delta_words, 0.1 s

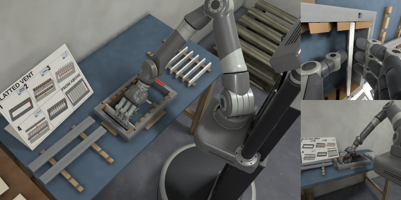R -44 1344 847, -43 76 -49, -50 -65 -56, 15, tips 0 -21 176, 30 19 178, 0 18 178, -30 18 178. Camera 1392, 5 81 58, 100 -6 0

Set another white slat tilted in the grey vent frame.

R right 1 up 4 away 2t500500500i500500500m500500500r500500500
